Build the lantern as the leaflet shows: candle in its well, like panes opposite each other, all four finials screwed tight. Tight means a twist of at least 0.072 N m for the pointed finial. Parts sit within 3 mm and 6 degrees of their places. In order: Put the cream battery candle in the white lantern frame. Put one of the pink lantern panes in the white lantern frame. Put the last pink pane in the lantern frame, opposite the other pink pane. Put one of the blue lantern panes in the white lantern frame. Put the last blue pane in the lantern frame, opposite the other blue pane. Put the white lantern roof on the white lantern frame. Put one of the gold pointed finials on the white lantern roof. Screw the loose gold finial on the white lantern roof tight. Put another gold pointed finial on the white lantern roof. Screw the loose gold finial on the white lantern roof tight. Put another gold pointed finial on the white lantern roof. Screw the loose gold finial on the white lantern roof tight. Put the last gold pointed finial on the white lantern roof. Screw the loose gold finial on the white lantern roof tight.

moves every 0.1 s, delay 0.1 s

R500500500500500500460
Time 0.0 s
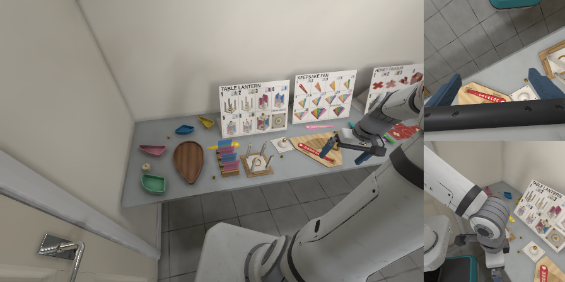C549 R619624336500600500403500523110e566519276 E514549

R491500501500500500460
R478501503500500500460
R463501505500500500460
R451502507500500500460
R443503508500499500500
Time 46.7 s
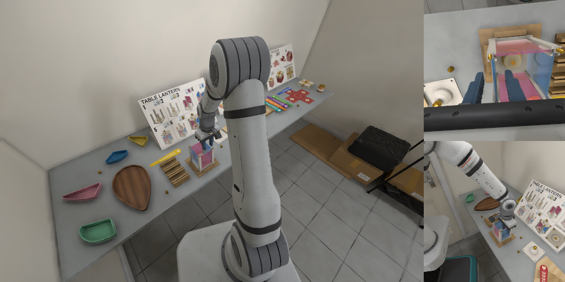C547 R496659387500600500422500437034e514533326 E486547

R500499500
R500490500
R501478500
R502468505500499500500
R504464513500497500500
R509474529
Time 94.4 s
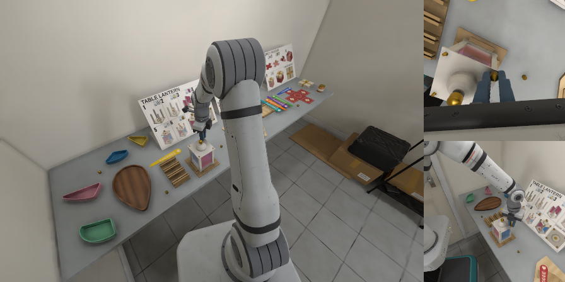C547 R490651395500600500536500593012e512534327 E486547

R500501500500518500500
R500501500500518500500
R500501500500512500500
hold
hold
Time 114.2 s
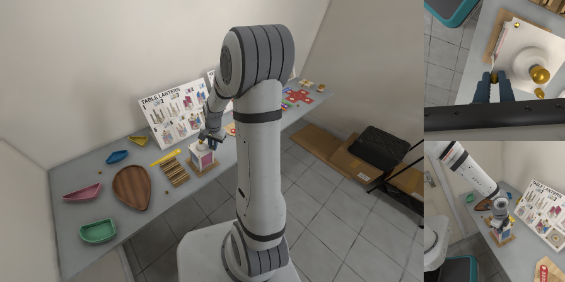C547 R503652379500600500415500552013e518526317 E486547

R501499500500558500500
R501499500500558500500
R501499500500557500500
R501499500500557500500
R500499500500556500500
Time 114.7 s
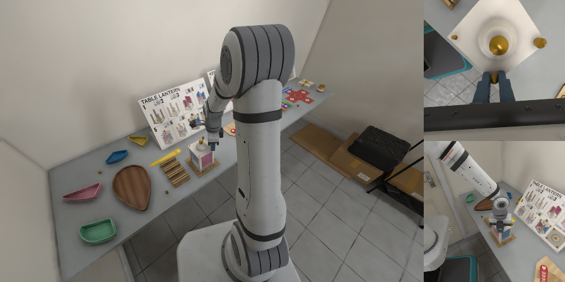C547 R503652379500600500506500600013e519526317 E486547

R500499499500538500500
R500499499500515500500
hold
hold
hold
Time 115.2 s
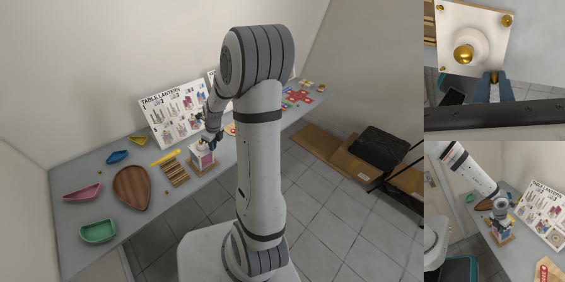C547 R503652379500600500558500581013e518526317 E486547

hold
hold
R501498500
hold
hold
R500498499500500500515
R500498499500500500507
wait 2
R500500500500491500500
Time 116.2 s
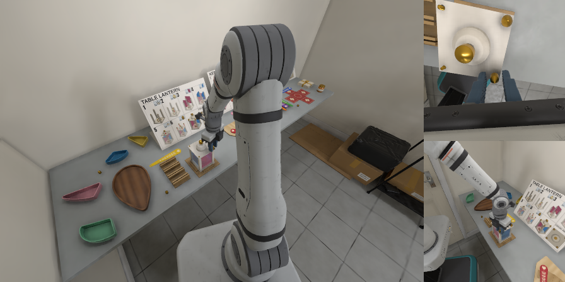C547 R503651379500600500558500581021e518526317 E486547

R500500500500469500500
R500500500500450500500
R500500500500444500500
R500499500500443500500
R500499500500442500500
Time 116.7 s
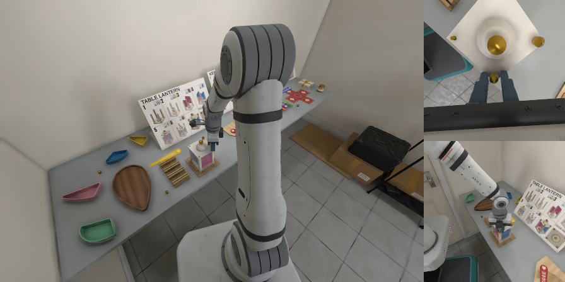C547 R503651379500600500488500599020e518526316 E486547

R500499500500442500500
R500500500500443500500
R500500500500443500500
R501500500500442500500
R501499500500442500500
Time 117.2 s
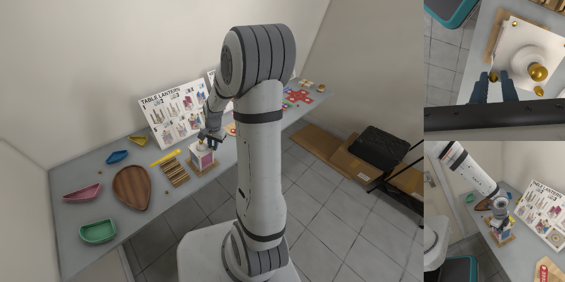C547 R503651379500600500406500535020e519526316 E486547

R500499500500443500500
R500499500500443500500
R500500500500442500500
R500500500500442500500
R500500500500443500500
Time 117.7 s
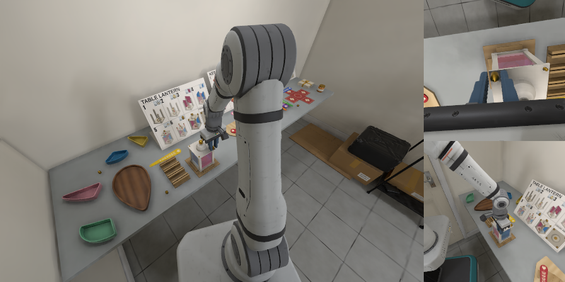C547 R503651379500600500426500433020e519526316 E486547

R500500500501443500500
R500500500501442500500
R500500499500442500500
R500500499500443500500
R500500500500443500500
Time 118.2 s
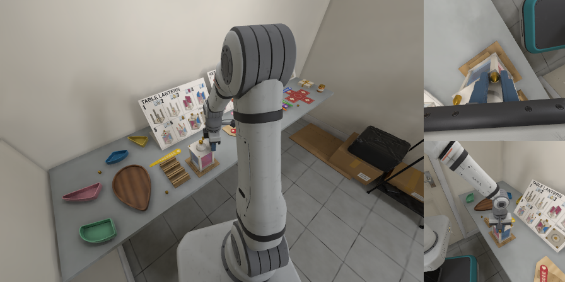C547 R503651379500600500526500403020e519526316 E486547

R500499500500443500500
R500499500501443500500
R500500500501442500500
R500500500500451500500
R500500500500474500500
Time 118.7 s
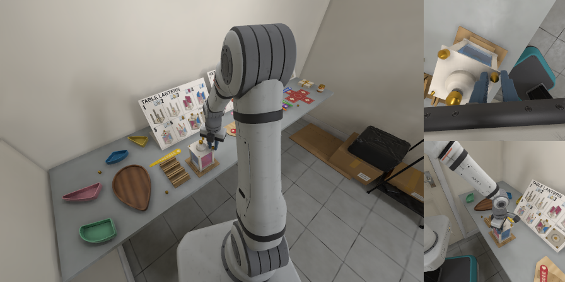C547 R503651379500600500597500476020e519526316 E486547

hold
hold
R500500500500500500500
hold
hold
R500499500
R500499500500500500480
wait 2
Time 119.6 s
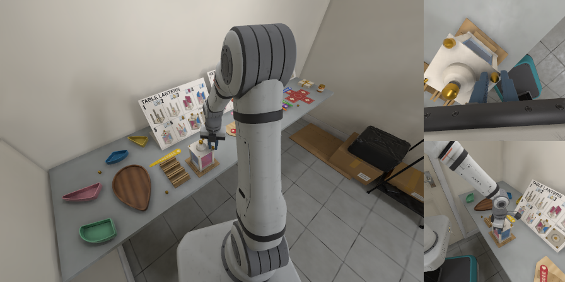C547 R503651379500600500600500490020e519526316 E486547

hold
hold
hold
R500500500500502500500
R500500500500520500500
R500500500500542500500
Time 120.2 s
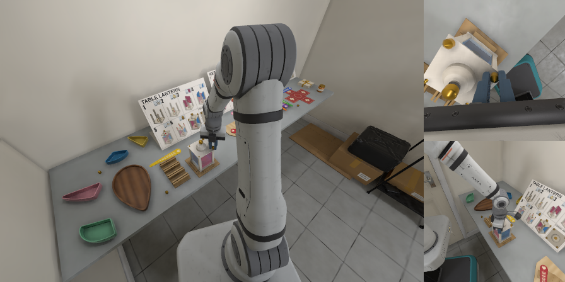C547 R503651379500600500599500485013e519526316 E486547

R500500500500554500500
R500500500500557500500
R499500500500558500500
R499500500500558500500
R499500500500557500500
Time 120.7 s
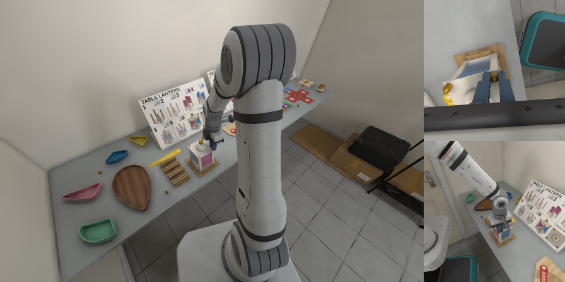C547 R503651379500600500538500408013e518526316 E486547

R500500500500557500500
R500500500500558500500
R500500500500558500500
R500500501500557500500
R500500501500557500500
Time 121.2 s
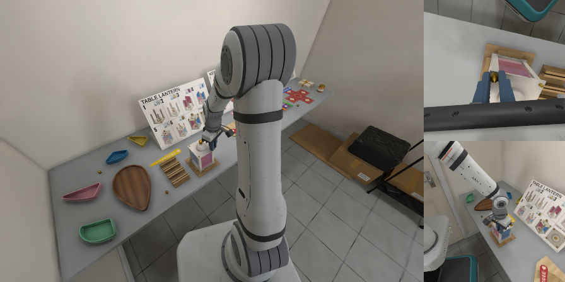C547 R503651379500600500436500423013e519526316 E486547

R500500500500558500500
R500500500500558500500
R500500500500557500500
R500500500500557500500
R500500500500558500500
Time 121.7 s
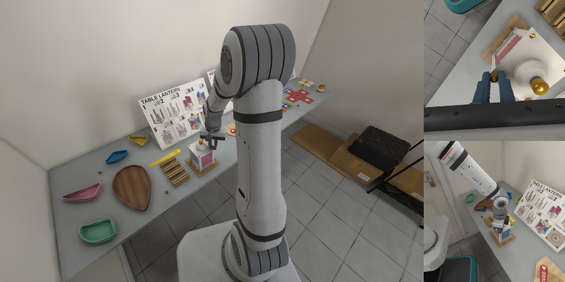C547 R503651379500600500402500521013e519526316 E486547

R500500500500558500500
R500500500500557500500
R501500500500557500500
R501500500500558500500
R501500500500558500500
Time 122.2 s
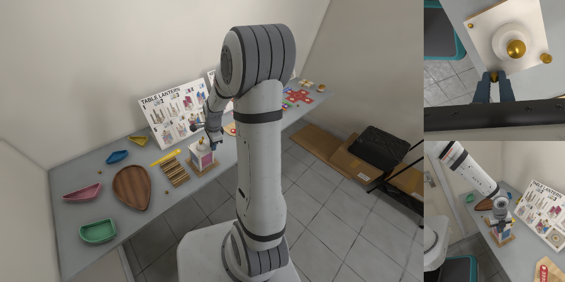C547 R503651379500600500474500597013e519526316 E486547

R501499500500557500500
R501499499500556500500
R501499499500538500500
R500499499500515500500
R500499500
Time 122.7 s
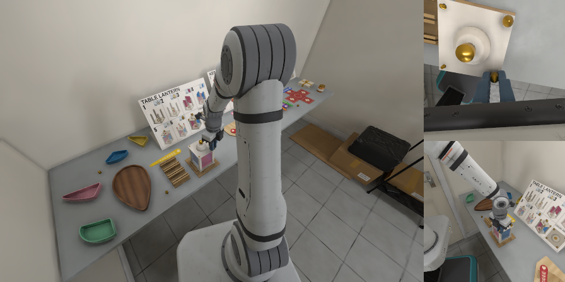C547 R503651379500600500558500581013e519526316 E486547

hold
R500499500500500500514
R500499500500500500507
hold
hold
R500500500500498500500
